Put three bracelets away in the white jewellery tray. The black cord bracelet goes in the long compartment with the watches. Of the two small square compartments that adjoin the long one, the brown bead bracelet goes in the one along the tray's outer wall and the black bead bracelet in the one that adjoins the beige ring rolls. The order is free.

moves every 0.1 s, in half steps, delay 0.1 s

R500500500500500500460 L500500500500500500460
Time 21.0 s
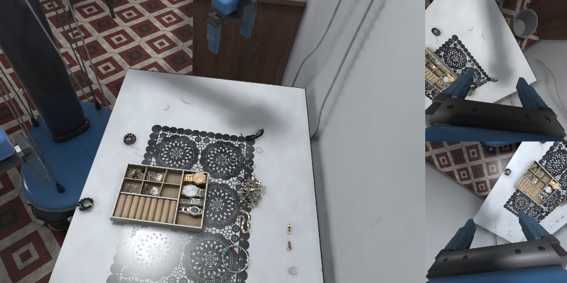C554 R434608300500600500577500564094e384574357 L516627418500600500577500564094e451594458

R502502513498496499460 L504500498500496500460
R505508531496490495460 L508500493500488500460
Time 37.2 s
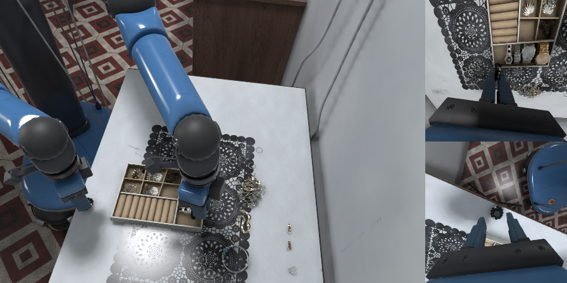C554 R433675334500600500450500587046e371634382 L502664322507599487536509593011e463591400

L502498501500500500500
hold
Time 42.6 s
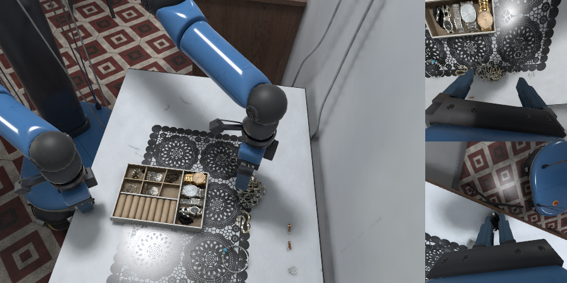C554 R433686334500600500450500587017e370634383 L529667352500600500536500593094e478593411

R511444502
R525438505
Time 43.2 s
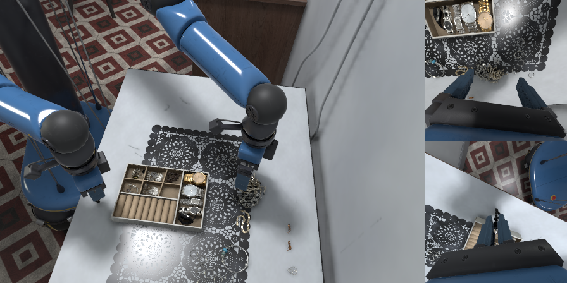C554 R442673336500600500450500586014e379630380 L529667352500600500536499593094e478593411

R603502518
R600502518
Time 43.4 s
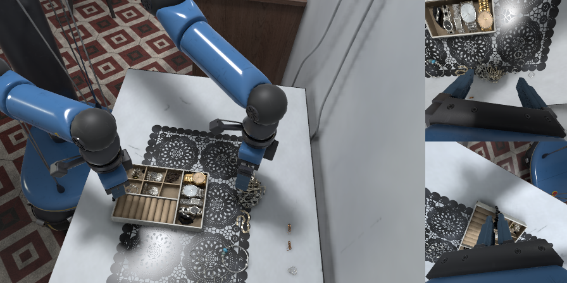C554 R456673338499600500448500586013e388625378 L529668352500600500536499593094e478593411

R597502519501498498500
R590500517
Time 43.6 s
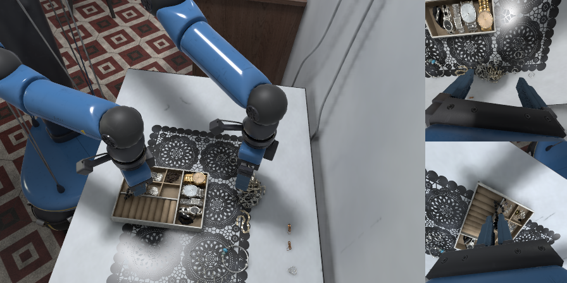C554 R467674340499600500448500585013e396619377 L529667352500600500536500593094e478593411

R569500512
R546500508
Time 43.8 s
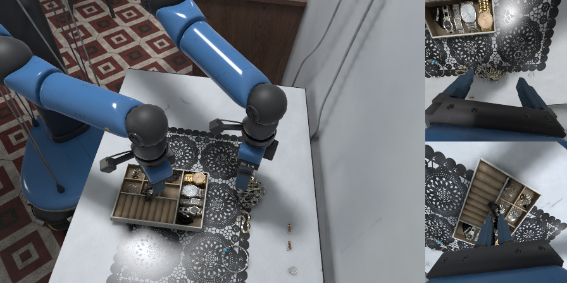C554 R477674342499600500447499585013e405610375 L529667352500600500536500593094e478593411

R522500501
hold
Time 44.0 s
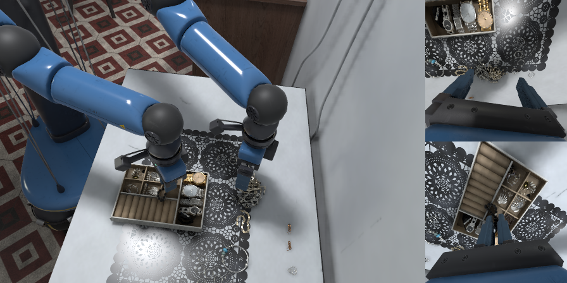C554 R483674343499600500447499585013e410604375 L529668352500600500536500593094e478593411

R500500500
hold
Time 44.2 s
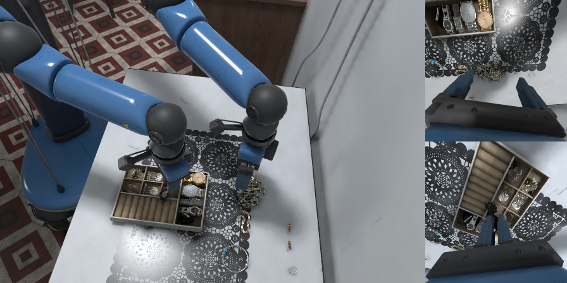C554 R484674343500600500447500585013e411603374 L529667352500600500536500593094e478593411

hold
hold
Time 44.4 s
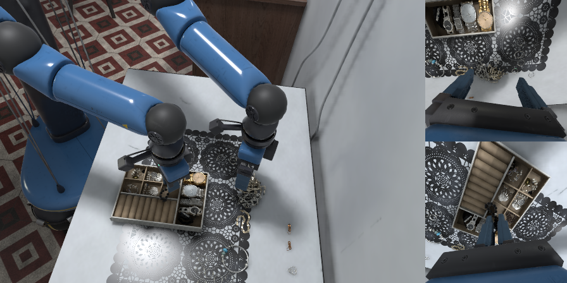C554 R484674343500600500447500585013e411603374 L529667352500600500536500593094e478593411

hold
hold
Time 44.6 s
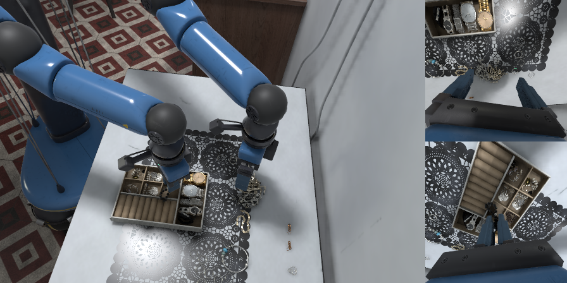C554 R484674343500600500447500585013e411603374 L529667352500600500536500593094e478593411

hold
hold
